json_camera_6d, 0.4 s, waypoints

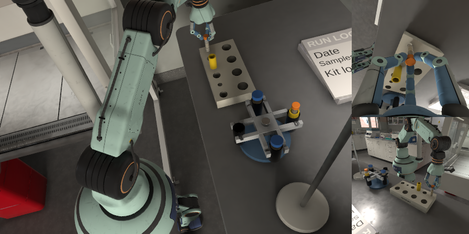R 120 -329 1100, 22 53 82, 97 -22 -12, 17, tips 0 -16 146, 14 8 147, -15 9 146. Base. Camera 874, -22 -53 -82
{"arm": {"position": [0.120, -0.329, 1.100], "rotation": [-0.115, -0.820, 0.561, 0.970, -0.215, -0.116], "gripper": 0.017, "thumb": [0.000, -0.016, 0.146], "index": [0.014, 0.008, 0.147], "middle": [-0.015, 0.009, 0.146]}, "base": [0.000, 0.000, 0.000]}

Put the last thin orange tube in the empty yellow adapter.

{"arm": {"position": [0.117, -0.338, 1.086], "rotation": [-0.118, -0.818, 0.562, 0.969, -0.217, -0.114], "gripper": 0.002, "thumb": [0.000, -0.007, 0.143], "index": [0.003, 0.002, 0.141], "middle": [-0.004, 0.002, 0.141]}, "base": [0.000, 0.000, 0.000]}
